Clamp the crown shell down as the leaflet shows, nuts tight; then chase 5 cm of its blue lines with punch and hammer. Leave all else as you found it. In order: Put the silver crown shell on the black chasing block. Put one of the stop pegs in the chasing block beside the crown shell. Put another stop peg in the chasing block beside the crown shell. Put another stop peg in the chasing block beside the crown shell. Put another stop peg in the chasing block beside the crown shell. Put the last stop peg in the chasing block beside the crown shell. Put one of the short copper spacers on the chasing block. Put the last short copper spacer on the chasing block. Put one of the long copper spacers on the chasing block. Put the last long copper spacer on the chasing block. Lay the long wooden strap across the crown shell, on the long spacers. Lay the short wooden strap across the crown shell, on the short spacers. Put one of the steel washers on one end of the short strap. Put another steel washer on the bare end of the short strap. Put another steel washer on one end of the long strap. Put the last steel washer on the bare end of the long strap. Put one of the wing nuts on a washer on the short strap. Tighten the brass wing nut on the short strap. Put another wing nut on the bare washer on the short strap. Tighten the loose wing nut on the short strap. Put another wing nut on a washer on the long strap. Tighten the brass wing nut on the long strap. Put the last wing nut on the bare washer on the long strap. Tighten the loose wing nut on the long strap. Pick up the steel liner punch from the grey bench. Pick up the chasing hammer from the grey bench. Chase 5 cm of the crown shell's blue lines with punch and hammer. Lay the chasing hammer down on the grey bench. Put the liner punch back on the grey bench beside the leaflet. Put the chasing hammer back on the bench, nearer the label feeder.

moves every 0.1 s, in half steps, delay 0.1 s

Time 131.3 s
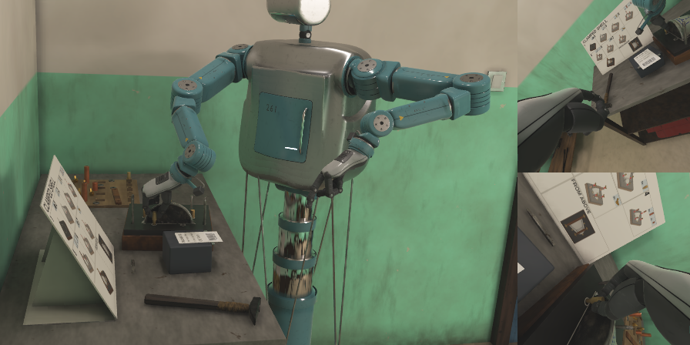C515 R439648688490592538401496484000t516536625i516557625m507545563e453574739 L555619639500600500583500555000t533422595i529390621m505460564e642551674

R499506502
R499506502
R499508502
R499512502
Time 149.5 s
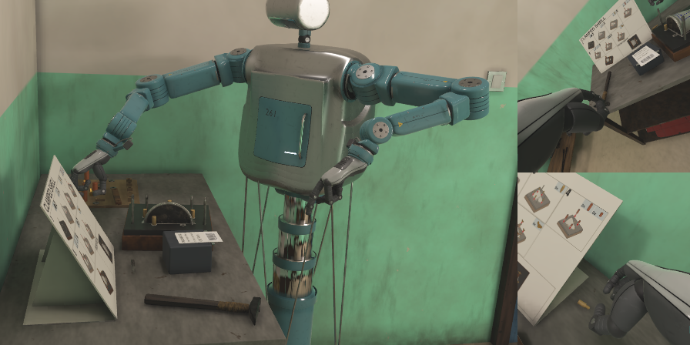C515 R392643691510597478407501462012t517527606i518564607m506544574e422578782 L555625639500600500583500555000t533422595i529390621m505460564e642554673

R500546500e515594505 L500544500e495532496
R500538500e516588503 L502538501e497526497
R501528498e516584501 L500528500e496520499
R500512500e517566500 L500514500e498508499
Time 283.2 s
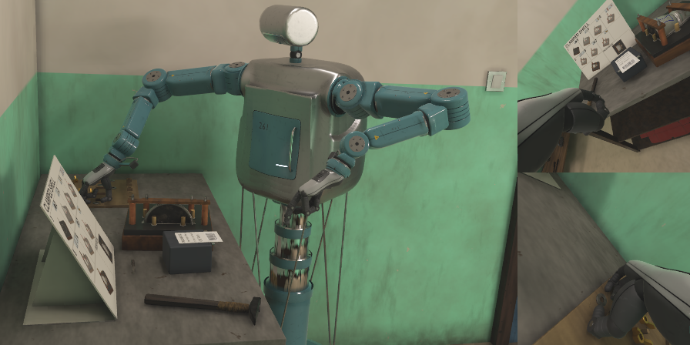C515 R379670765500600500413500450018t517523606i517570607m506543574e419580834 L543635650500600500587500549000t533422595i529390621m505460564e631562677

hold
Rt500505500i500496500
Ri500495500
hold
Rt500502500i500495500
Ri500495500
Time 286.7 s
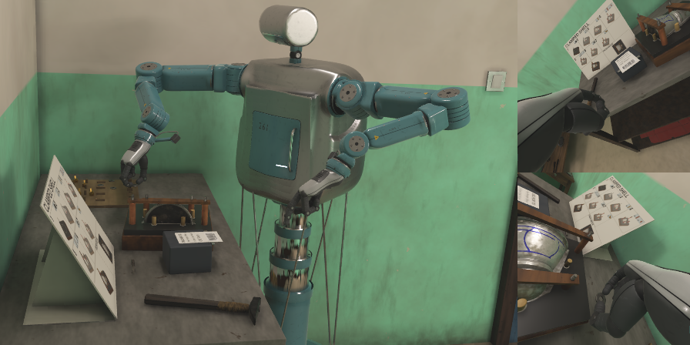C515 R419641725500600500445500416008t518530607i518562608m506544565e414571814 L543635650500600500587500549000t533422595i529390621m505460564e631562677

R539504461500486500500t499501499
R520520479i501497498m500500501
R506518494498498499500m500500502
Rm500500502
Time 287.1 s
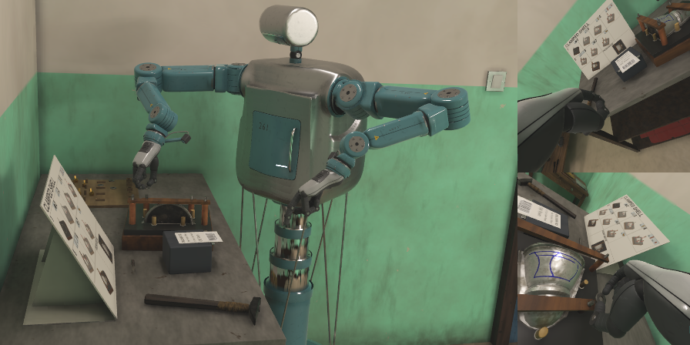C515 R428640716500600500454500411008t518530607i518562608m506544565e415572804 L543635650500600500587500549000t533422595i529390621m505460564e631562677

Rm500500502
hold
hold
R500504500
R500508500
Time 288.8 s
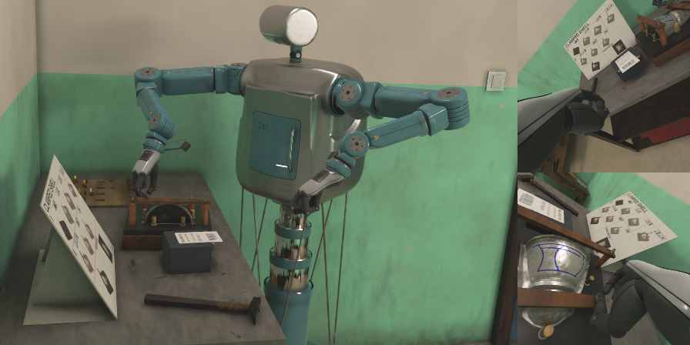C515 R428646716501600500454500411008t517530607i518562608m506544568e415575804 L543635650500600500587500549000t533422595i529390621m505460564e631562677

R500510500
R500510500
R500510500
R500510500
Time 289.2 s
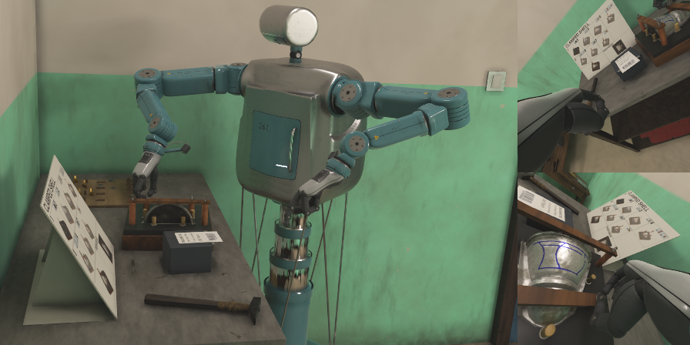C515 R428648716500600500454500411008t518530607i518562608m506544568e415576804 L543635650500600500587500549000t533422595i529390621m505460564e631562677

R500500500
hold
hold
hold
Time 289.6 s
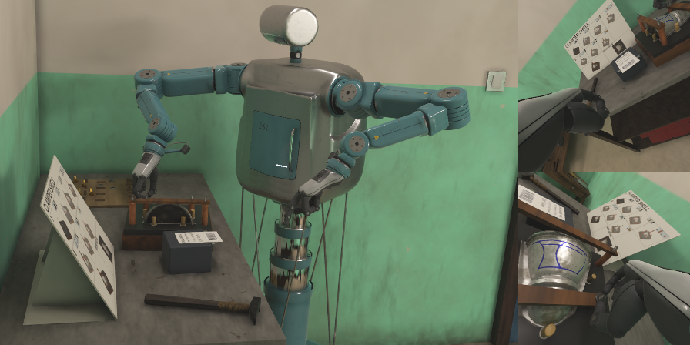C515 R428648716501600500454500411008t517530607i518562607m506544568e415576804 L543635650500600500587500549000t533422595i529390621m505460564e631562677

hold
hold
Ri500498500
Rt500500499i500499500
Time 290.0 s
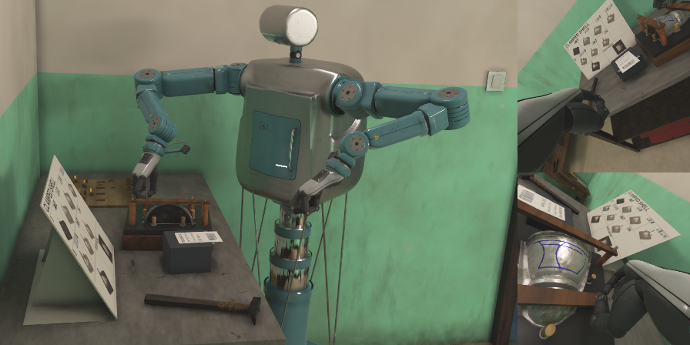C515 R428648716501600500454500411008t517530607i518562607m506544568e415576804 L543635650500600500587500549000t533422595i529390621m505460564e631562677

Rt500499500i500501500
Rt500498500i500502500
Rt500498501i500503500
Rt499494500i499507500m500500502
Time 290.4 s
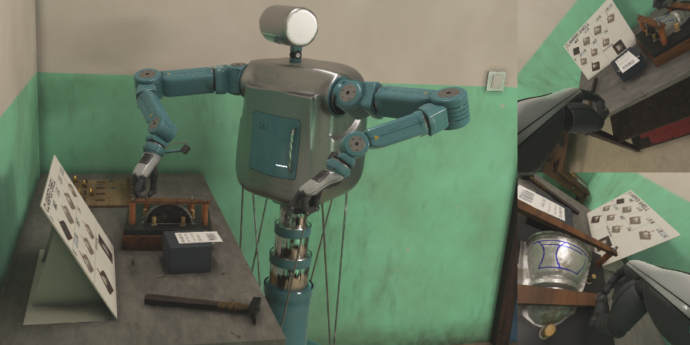C515 R428648716501600500454500411010t517529607i518563608m506544568e415576804 L543635650500600500587500549000t533422595i529390621m505460564e631562677

Ri499507500m500499504
Rm500499505
Rt500499500m500500504
hold
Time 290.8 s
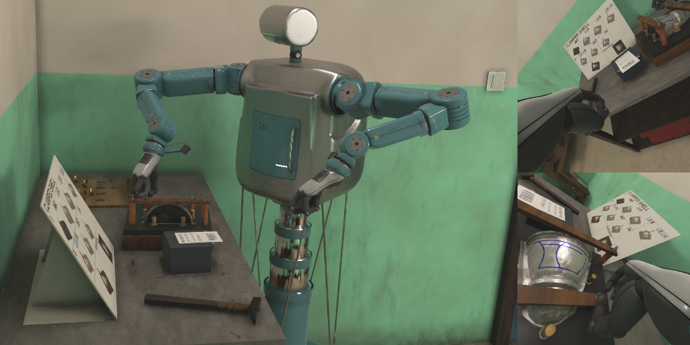C515 R428648716501600500454500411019t517523607i517570608m506543572e415576804 L543635650500600500587500549000t533422595i529390621m505460564e631562677

hold
Rm500500501
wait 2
R500480500
R497458501
R481442512500496500500
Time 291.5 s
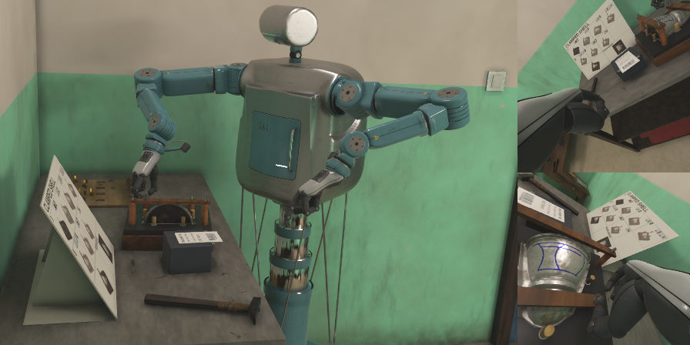C515 R428645716501600500454500411019t517523607i517571608m506544574e415576804 L543635650500600500587500549000t533422595i529390621m505460564e631562677

R461442527500490500500
R438470544500486500500
R421502555500482500500e501486570
R413520561500480500500e504490567
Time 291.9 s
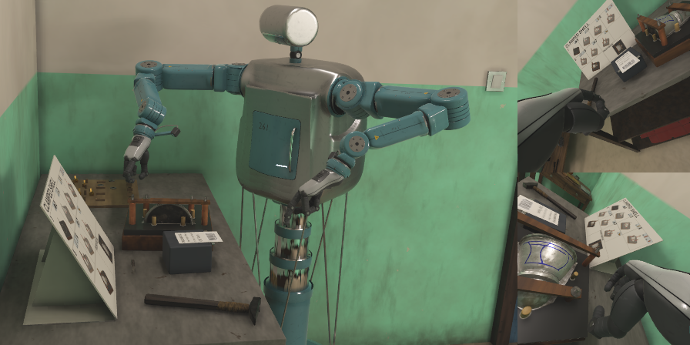C515 R418637723501600500461500408019t517523607i517571608m506544574e414570813 L543635650500600500587500549000t533422595i529390621m505460564e631562677

R413522561500480500500
R413522561500480500500
R413522561500478500500
R416522564500478500500
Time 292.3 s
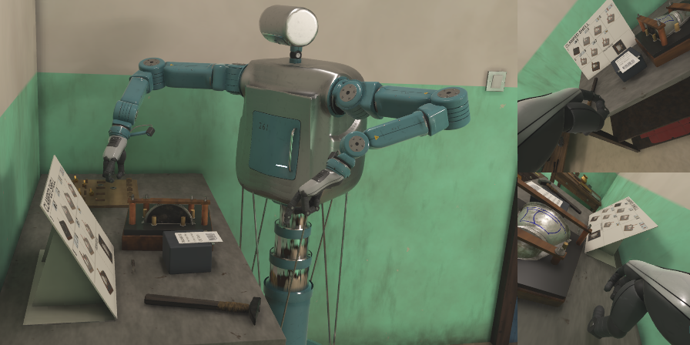C515 R399642735501600500475500403019t517523607i517571608m506544574e415569825 L543635650500600500587500549000t533422595i529390621m505460564e631562677

R419522567500478500500
R429524577501476503500
R439526583501474503500
R451528591500472500500
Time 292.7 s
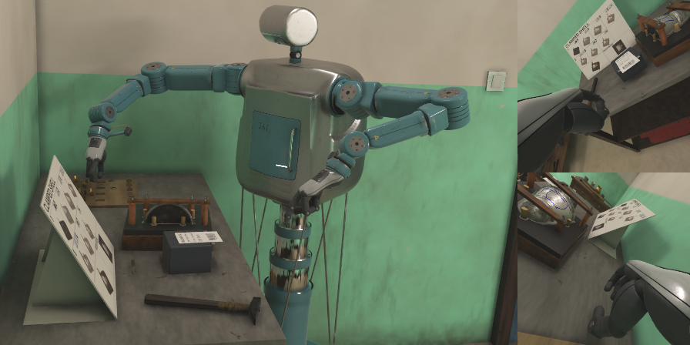C515 R383646751501600500492500400019t517523607i517571608m506544574e417573831 L543635650500600500587500549000t533422595i529390621m505460564e631562677

R464528596500472500500
R481528602499472502500
R496528602501472503500
R509528603502474501500e512498534
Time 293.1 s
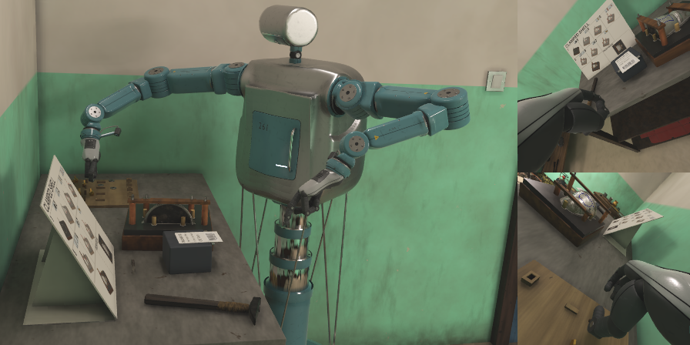C515 R377652769501600499509499400019t517523607i517571608m506544574e419577837 L543635650500600500587500549000t533422595i529390621m505460564e631562677

R518528601500474500500
R519526602500474500500
R524528602502474501500
R523528597502476501500
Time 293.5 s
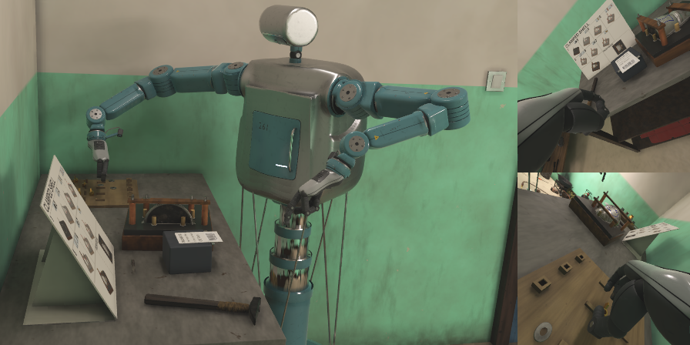C515 R380658793500600499530500405019t517523607i517571608m506544574e423577846 L543635650500600500587500549000t533422595i529390621m505460564e631562677

R521532586501478498500
R512536557501486498500
R505536527
R501524509502498501500
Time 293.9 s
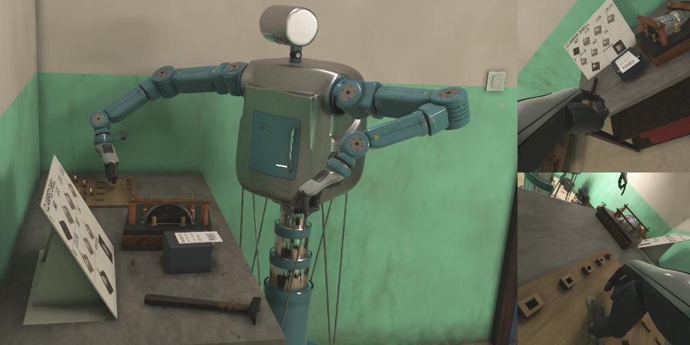C515 R383665809500600500542500409019t517523607i517571608m506544574e425578850 L543635650500600500587500549000t533422595i529390621m505460564e631562677

hold
hold
R500500500500500500500
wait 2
R501502498
R503506499
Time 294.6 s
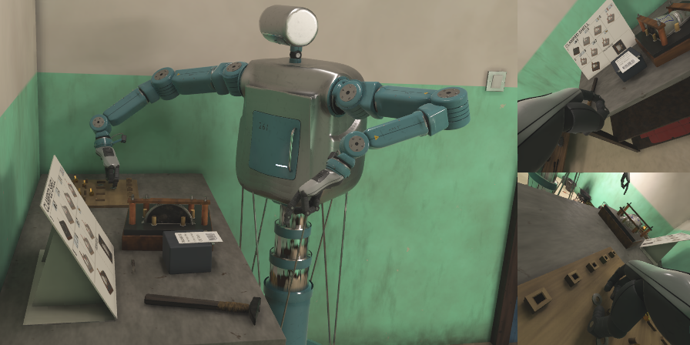C515 R383667809500600500543500410019t517523607i517571608m506544574e424580849 L543635650500600500587500549000t533422595i529390621m505460564e631562677

R503510497
R503512497
R503512497
R503510499
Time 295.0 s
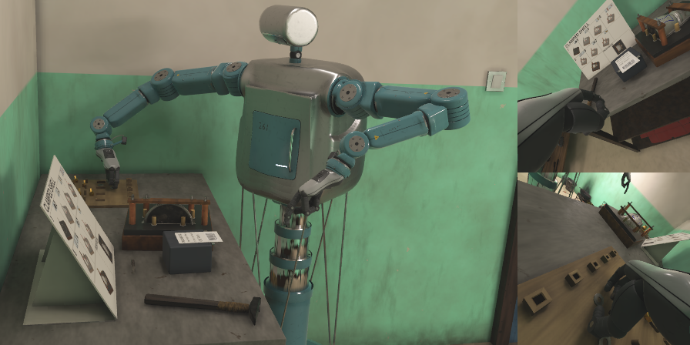C515 R384669809500600500543500410019t517523607i517571608m506544574e424581848 L543635650500600500587500549000t533422595i529390621m505460564e631562677

R501506498
R500506500
R500506500
R500500500
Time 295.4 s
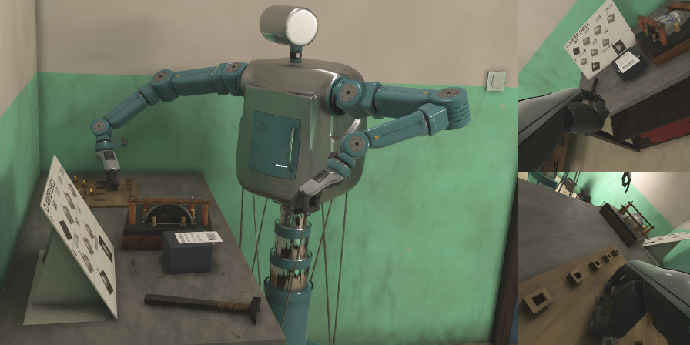C515 R384670808500600500543500410019t517523607i517570607m506544574e424582847 L543635650500600500587500549000t533422595i529390621m505460564e631562677

Ri499500501
hold
Ri499501501
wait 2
Rt500502500i500498501
Rt501505500i501495500
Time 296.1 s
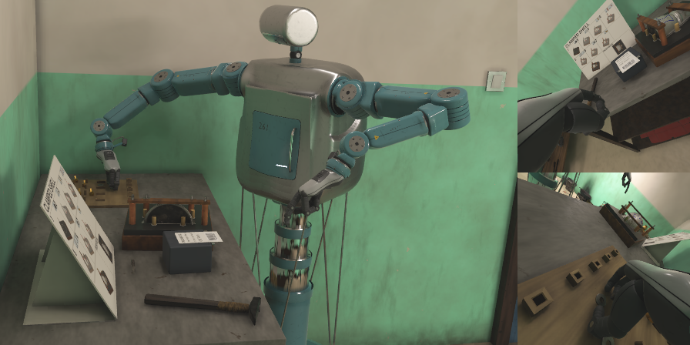C515 R384670808500600500543500410019t517523607i517570608m506544574e424581848 L543635650500600500587500549000t533422595i529390621m505460564e631562677

hold
Ri501495500
Rt500502500i500495500
Rt500502500i500495500
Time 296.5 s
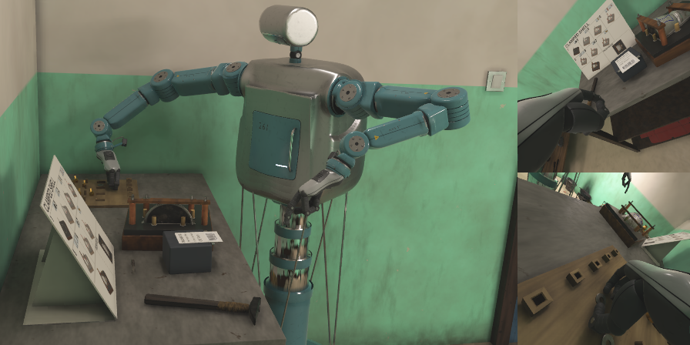C515 R384670808500600500543500410011t518528607i518564608m506544574e424581848 L543635650500600500587500549000t533422595i529390621m505460564e631562677

Rt500502500i500495500
Rt500503500i500498500
Rt500500499i500499499m500500499
Rt500502498i501497498m500500497
hold
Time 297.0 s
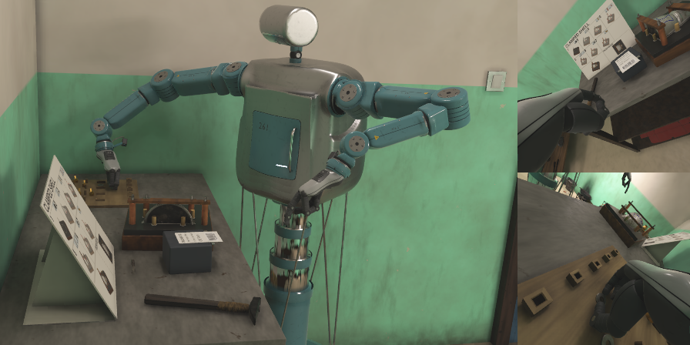C515 R384670808500600500543500410008t517529607i518561608m506544574e424581848 L543635650500600500587500549000t533422595i529390621m505460564e631562677

R500502500t500503499i500496499m500500497
Ri500496499m500500497
Rm500500497
Rm500500497
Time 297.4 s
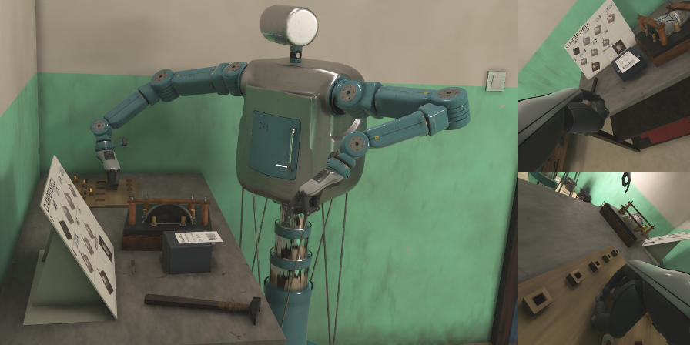C515 R384670808500600500543500410008t518530607i518562608m506544570e424581848 L543635650500600500587500549000t533422595i529390621m505460564e631562677

hold
Rm500500497
hold
R500492500
R500476500
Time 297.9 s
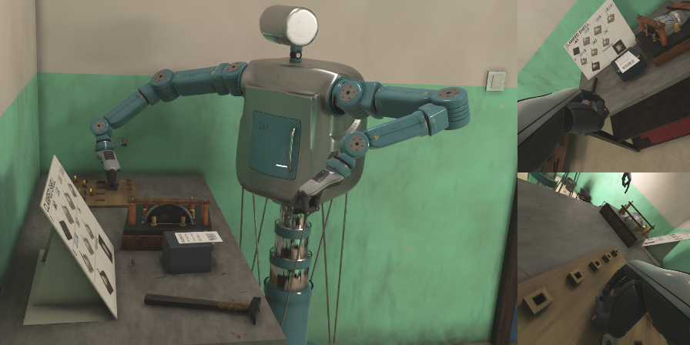C515 R384670808500600500543500410007t518530607i518562608m506544565e424581848 L543635650500600500587500549000t533422595i529390621m505460564e631562677

R500456487
R502442463
R505444436501502498500
R505458413501504498500
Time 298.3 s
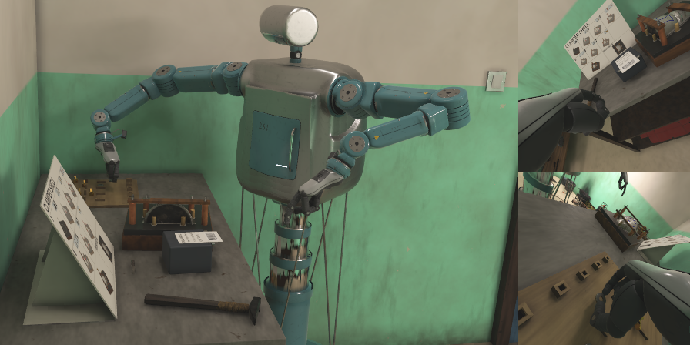C515 R385660803500600500543500410007t518530607i518562608m506544565e425577850 L543635650500600500587500549000t533422595i529390621m505460564e631562677

R507472401500504500500
R507476396498504499500
R512476398498504499500
R519476398500504500500
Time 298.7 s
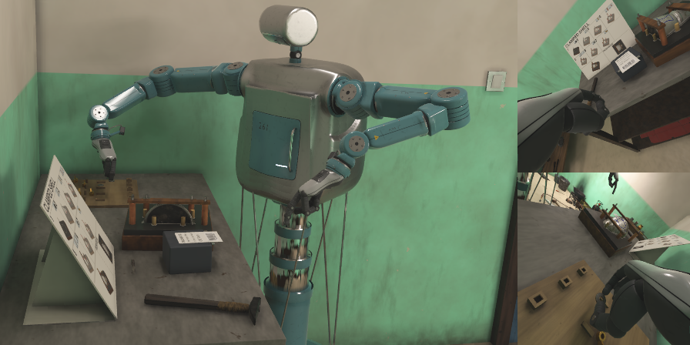C515 R386654782501600500540500408007t518530607i518562608m506544565e423577846 L543635650500600500587500549000t533422595i529390621m505460564e631562677

R526476401500504500500e483496462
R536476404500504500500e483492462
R548478411499504502500
R561478417497504501500
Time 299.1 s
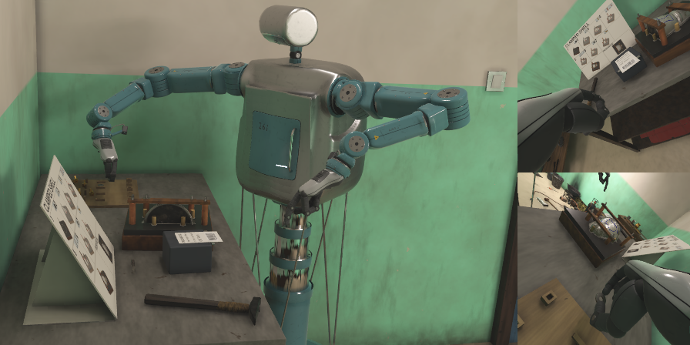C515 R393649762501600501537501407007t518530607i518562608m506544565e419577838 L543635650500600500587500549000t533422595i529390621m505460564e631562677

R571480425498504499500i501495497m500501499
R578482434
R586484441500502500500
R590484449500504500500e494488481
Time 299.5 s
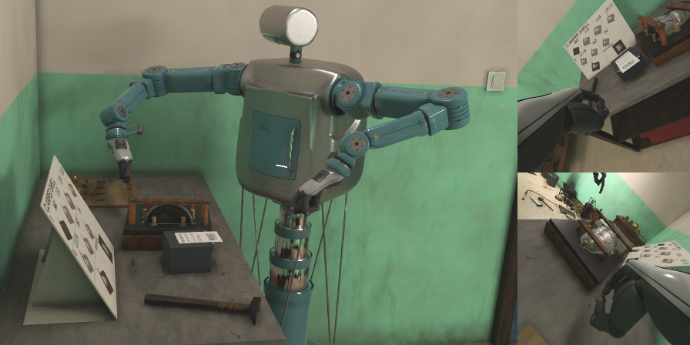C515 R408645746500600501535500406008t518530607i518561608m506545564e418576833 L543635650500600500587500549000t533422595i529390621m505460564e631562677

R591484451e492486474
R593484452498502499500e492488470
R593484452499502497500
R593484452499504497500
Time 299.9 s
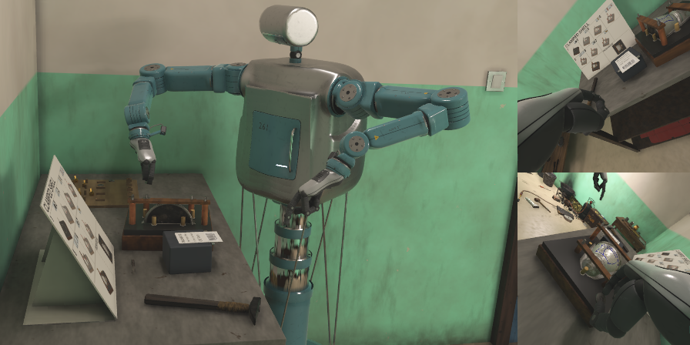C515 R428642736500600500534500406008t518530607i518561608m506545564e416574828 L543635650500600500587500549000t533422595i529390621m505460564e631562677

R593486452
R593484452500502500500
R590486453500504500500
R588490454
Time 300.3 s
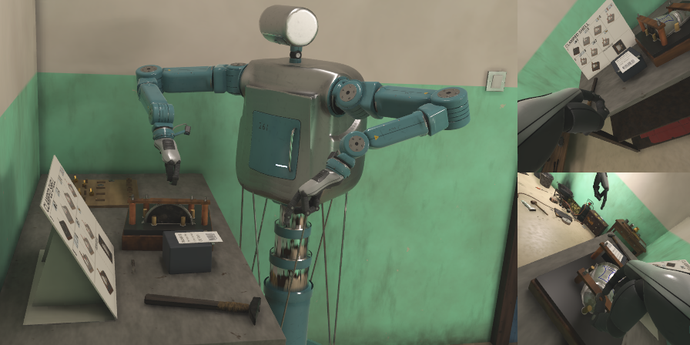C515 R448638726500600500532500405008t518530607i518561608m506545564e415574816 L543635650500600500587500549000t533422595i529390621m505460564e631562677

R572500464e503506436
R544518477e504510459
R518524490
R505516498
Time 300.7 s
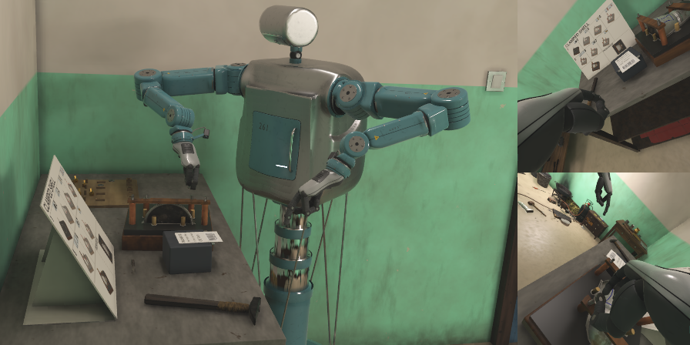C515 R460639720500600500531500405008t518530607i518561608m506545564e415576803 L543635650500600500587500549000t533422595i529390621m505460564e631562677

hold
hold
hold
R500506500
R500510500
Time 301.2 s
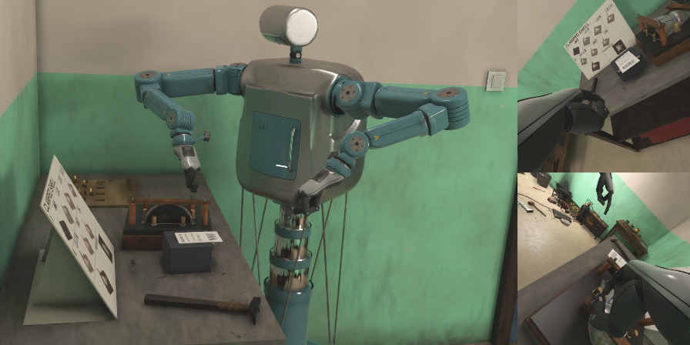C515 R461641719500600500531500405008t518530607i518561608m506545564e415577802 L543635650500600500587500549000t533422595i529390621m505460564e631562677

R500512500503502499500
R498512499
R498510499
R500506500
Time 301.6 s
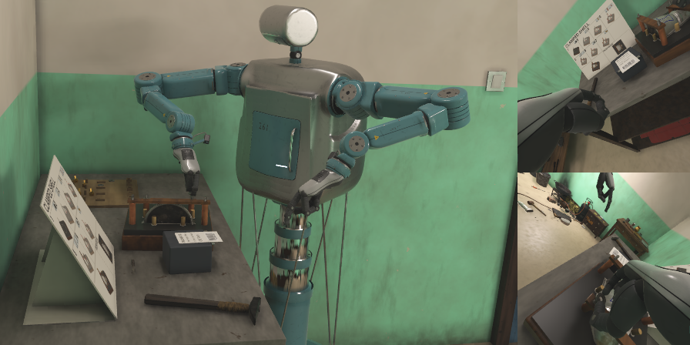C515 R461644719501600501530501404008t518530607i518561608m506545564e416578802 L543635650500600500587500549000t533422595i529390621m505460564e631562677

R500504500
R500504500
R500504500
R500504500
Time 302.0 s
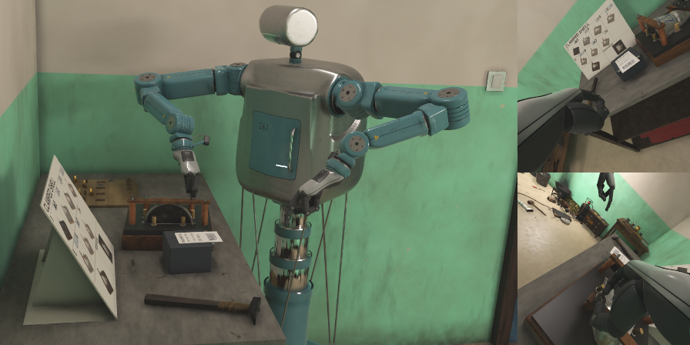C515 R461645719501600501530501405008t518530607i518561608m506545564e416579802 L543635650500600500587500549000t533422595i529390621m505460564e631562677

R500506500
R500508500
R500510500
R500510500
